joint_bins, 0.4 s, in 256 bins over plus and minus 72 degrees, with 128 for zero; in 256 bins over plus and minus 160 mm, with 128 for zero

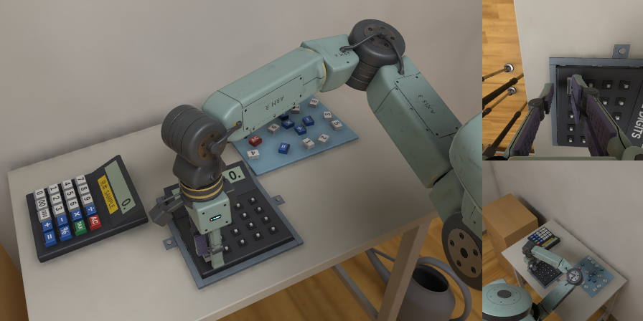R joints 6 108 -81 115 -67 89 17, 460 347 875, -5 0 -100, 100 6 -5, 27. Torso joints 569. Base. Camera -9 459 1510, 70 -26 -67, -38 -92 -4

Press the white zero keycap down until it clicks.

128 126 125 129 126 126 128 56 128 128 128 128
